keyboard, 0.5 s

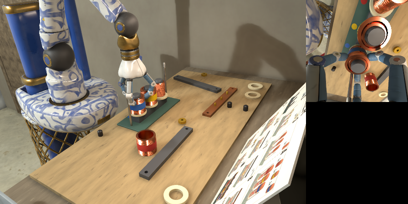R -93 398 798, 0 100 0, 75 0 -66, 51, tips 0 -32 139, 30 18 138, -29 18 137. Base. Camera 498, -4 46 89, 100 9 0

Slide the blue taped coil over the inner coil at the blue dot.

> z6 thumb 0 -11 6 index 15 8 8 middle -14 7 8
